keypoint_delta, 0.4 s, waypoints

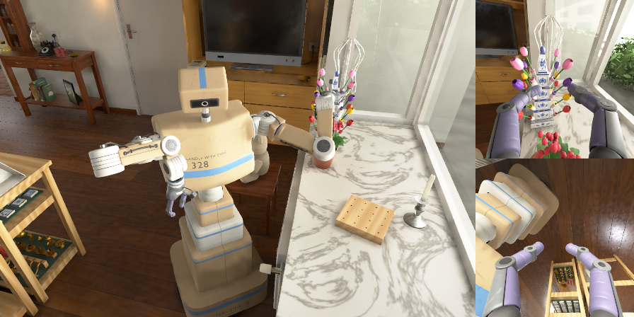R -260 873 931, -11 99 11, -49 5 -87, 36, tips 0 -27 146, 0 26 147. L 497 665 1573, 47 15 87, 88 -12 -45, 42, tips 0 30 146, 0 -29 147. Base. Camera 1110, -1 56 83, 100 2 0

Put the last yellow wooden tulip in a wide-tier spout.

R500500500498500496502500504t500499500i500500500 L514487483494498505501494500t500500500i500499500
